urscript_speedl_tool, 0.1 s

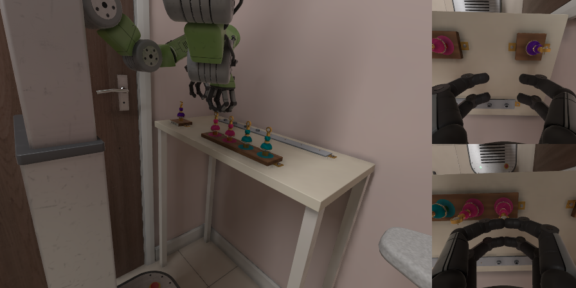R 27 160 833, 0 100 0, -65 0 76, 0, tips 18 -5 128, 18 7 129, -18 5 131, -18 -6 131. L -52 134 989, 0 100 0, -64 0 77, 45, tips 18 30 131, 18 -31 131, -18 -31 131, -18 31 131. Base. Camera 257, 2 32 95, 100 -7 0

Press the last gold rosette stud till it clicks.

speedl(in_tool([0.000, -0.001, 0.028, 0.00, 0.00, 0.00]), a=5) # right
rq_move(255) # right
set_thumb([0.000, 0.000, 0.000]) # right
set_index([0.000, -0.011, -0.007]) # right
set_middle([0.000, -0.008, -0.012]) # right
set_ring([0.000, 0.011, -0.009]) # right
speedl(in_tool([0.000, 0.000, 0.000, 0.00, 0.00, 0.00]), a=5) # left
rq_move(163) # left
set_thumb([0.000, 0.000, 0.000]) # left
set_index([0.000, 0.000, 0.000]) # left
set_middle([0.000, 0.000, 0.000]) # left
set_ring([0.000, 0.000, 0.000]) # left
set_base([0.000, 0.000, 0.00])
